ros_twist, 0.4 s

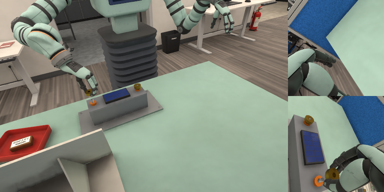R 501 -315 986, -1 1 -100, 76 65 0, 20, tips 13 24 104, 18 56 105, 3 57 105. L 413 328 1055, 0 0 -100, -100 0 0, 81, tips 13 10 103, 18 -89 104, 3 -90 105. Base. Camera 1010 -301 1293, -75 27 -60, 40 91 -9

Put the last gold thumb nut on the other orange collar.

right_twist: {linear: {x: 0.001, y: 0.001, z: -0.036}, angular: {x: -0.03, y: -0.06, z: 0.00}}
right_gripper: {position: 0.006}
right_thumb: {thumb_x: 0.000, thumb_y: 0.000, thumb_z: 0.000}
right_index: {index_x: 0.000, index_y: 0.000, index_z: 0.000}
right_middle: {middle_x: 0.000, middle_y: 0.000, middle_z: 0.000}
left_twist: {linear: {x: 0.000, y: 0.000, z: 0.000}, angular: {x: 0.00, y: 0.00, z: 0.00}}
left_gripper: {position: 0.081}
left_thumb: {thumb_x: 0.000, thumb_y: 0.000, thumb_z: 0.000}
left_index: {index_x: 0.000, index_y: 0.000, index_z: 0.000}
left_middle: {middle_x: 0.000, middle_y: 0.000, middle_z: 0.000}
cmd_vel: {linear: {x: 0.000, y: 0.000}, angular: {z: 0.000}}
